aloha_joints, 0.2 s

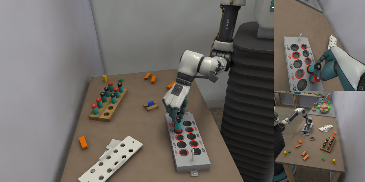R joints 7 3 110 -6 -81 15, 464 -272 99, -1 0 -100, 96 -26 -1, 10, tips 16 28 125, 15 63 126, 7 45 63, -10 43 55, -22 42 50. Torso joints 411. Base. Camera 1081 -49 667, -70 -45 -55, -48 87 -10
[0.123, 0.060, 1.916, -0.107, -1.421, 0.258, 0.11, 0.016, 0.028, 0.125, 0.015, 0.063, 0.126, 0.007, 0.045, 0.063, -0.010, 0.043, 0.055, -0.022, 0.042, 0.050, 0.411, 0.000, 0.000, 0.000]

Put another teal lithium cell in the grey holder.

[0.115, 0.060, 1.892, -0.103, -1.391, 0.254, 0.00, 0.018, 0.044, 0.121, 0.018, 0.048, 0.122, 0.007, 0.044, 0.064, -0.011, 0.042, 0.056, -0.022, 0.042, 0.050, 0.411, 0.000, 0.000, 0.000]
